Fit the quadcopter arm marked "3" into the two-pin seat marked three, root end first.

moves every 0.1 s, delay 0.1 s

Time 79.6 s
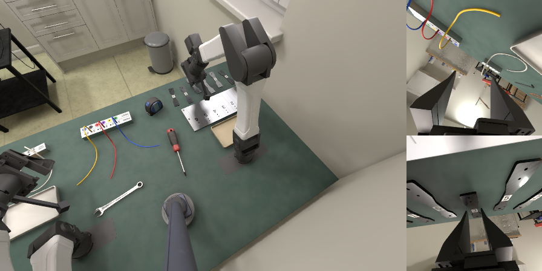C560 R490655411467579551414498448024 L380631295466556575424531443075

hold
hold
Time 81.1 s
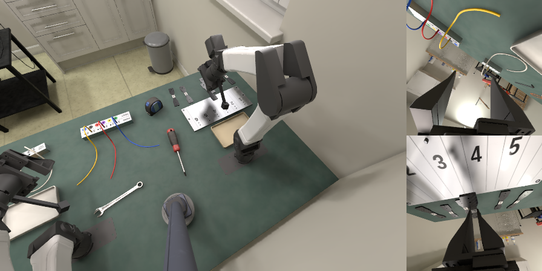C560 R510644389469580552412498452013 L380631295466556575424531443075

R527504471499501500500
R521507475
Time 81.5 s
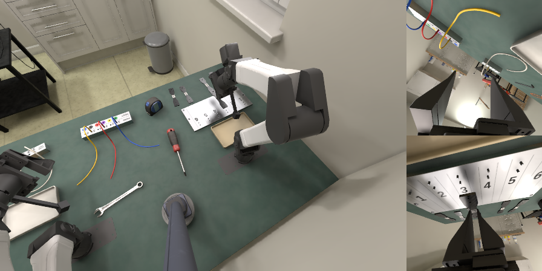C560 R520645380471580553411498454013 L380631295466556575424531443075

R506509494502500501500
R502509498501500500500
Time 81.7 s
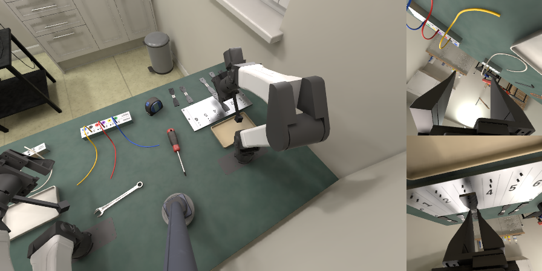C560 R522647378471579553411498454013 L380631295466556575424531443075

R501507500500500500500
hold
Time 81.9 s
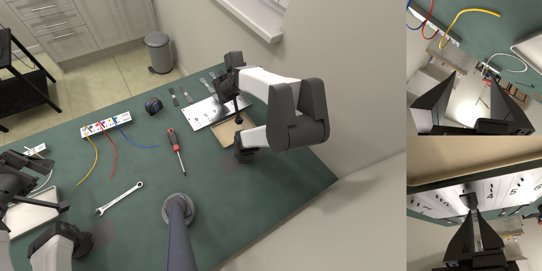C560 R522648378471579553411498454013 L380631295466556575424531443075

hold
R501504500
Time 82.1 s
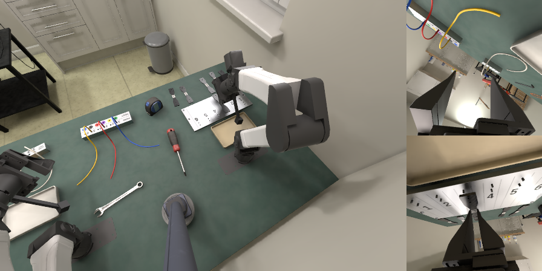C560 R522648378471579554411498454013 L380631295466556575424531443075

hold
hold
R500503500
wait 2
R503502503502500500500
R505501505504501499500
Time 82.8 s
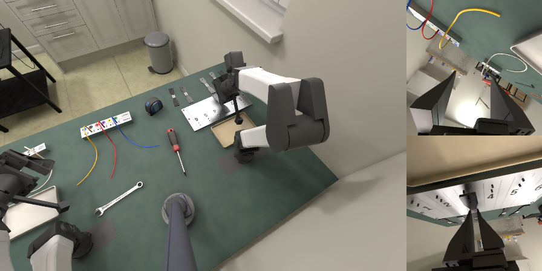C560 R522649378471579554411498454013 L380631295466556575424531443075

R505501505
R503501504503500500500
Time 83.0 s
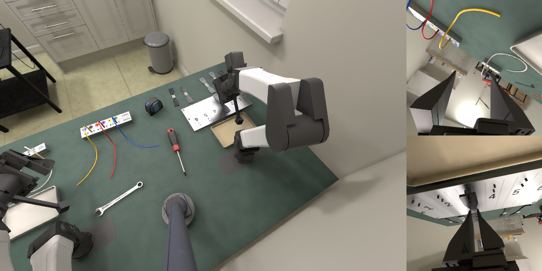C560 R523649378471578555411499454013 L380631295466556575424531443075

hold
R501500501502500500500
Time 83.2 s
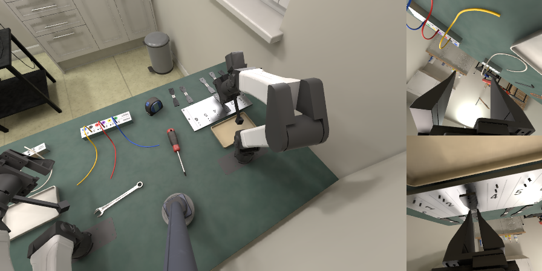C560 R524649379472578556411500455013 L380631295466556575424531443075

hold
hold
hold
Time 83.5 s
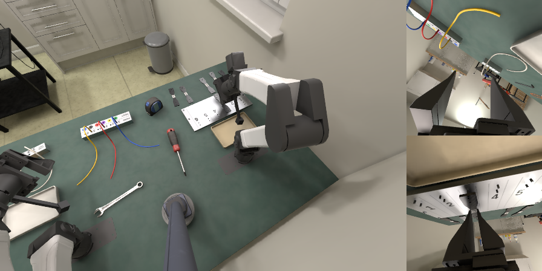C560 R524649379472578556411500455013 L380631295466556575424531443075

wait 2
R501504500500500500500
R501508499
R501509500
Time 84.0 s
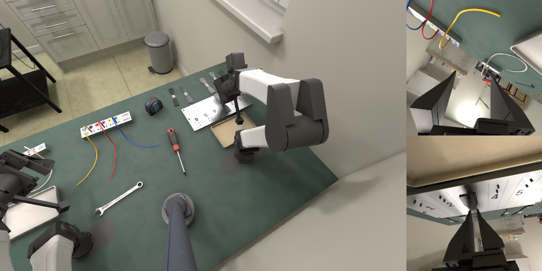C560 R524649379472578556411500455013 L380631295466556575424531443075

hold
R500505501
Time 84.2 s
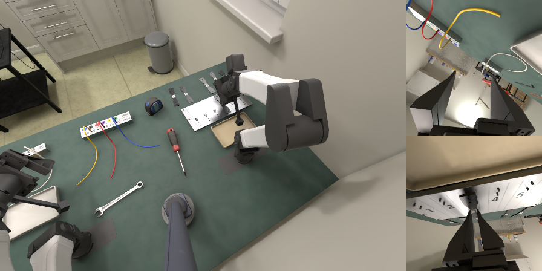C560 R524651379472578556411500455013 L380631295466556575424531443075

R500505501499500500500
hold
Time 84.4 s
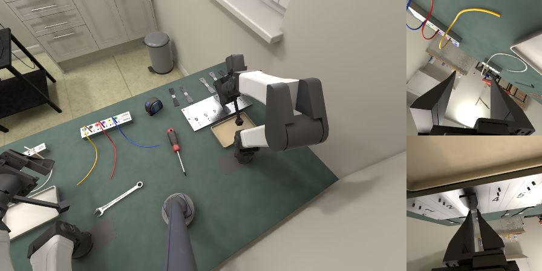C560 R524651379472578556411500455013 L380631295466556575424531443075

R500504501
R500504502
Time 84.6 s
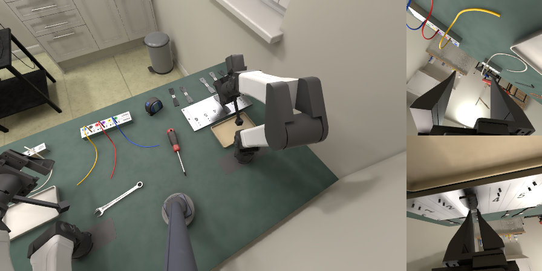C560 R524651379472578556411500455013 L380631295466556575424531443075

hold
R500502502
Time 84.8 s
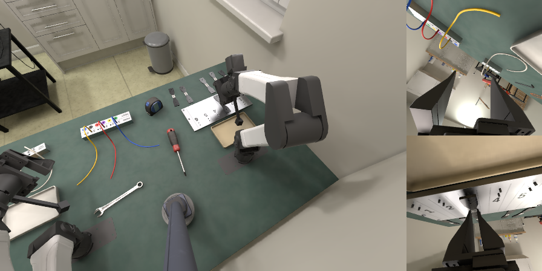C560 R524651379472578556411500455013 L380631295466556575424531443075

hold
R500502501
R500502499
R501502499
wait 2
R500504498
R500506498
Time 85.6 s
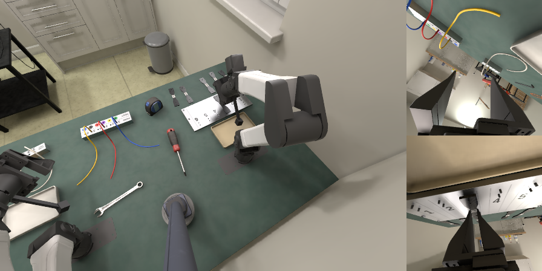C560 R524652379472578556411500455013 L380631295466556575424531443075

R501508497
R502509497
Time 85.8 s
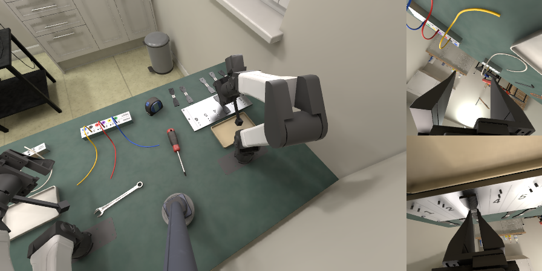C560 R524652379472578556411500454013 L380631295466556575424531443075

hold
hold
